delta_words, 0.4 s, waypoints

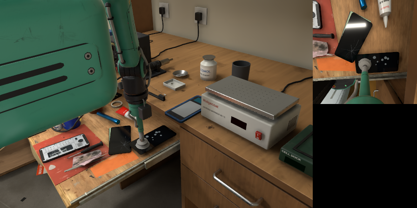R -79 519 634, 0 100 2, 78 -1 62, 0. Camera 527, -3 50 86, 100 7 0

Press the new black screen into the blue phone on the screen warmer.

R left 48 up 66 near 44 tipaway 24 tipright 1
